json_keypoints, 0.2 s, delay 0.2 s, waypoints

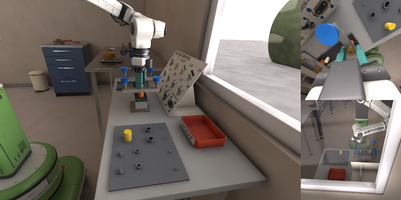R 629 -46 166, 0 0 -100, -43 -90 0, 36. Base. Camera 564 -649 395, 16 88 -45, 99 -16 3
{"arm": {"points": [628.6, -46.5, 286.3, 641.1, -21.1, 166.4, 617.0, -71.1, 166.2]}, "base": [0.0, 0.0, 0.000]}

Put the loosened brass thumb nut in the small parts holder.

{"arm": {"points": [629.1, -46.1, 286.5, 656.1, -38.5, 166.6, 602.5, -53.0, 166.4]}, "base": [0.4, 0.5, 0.000]}
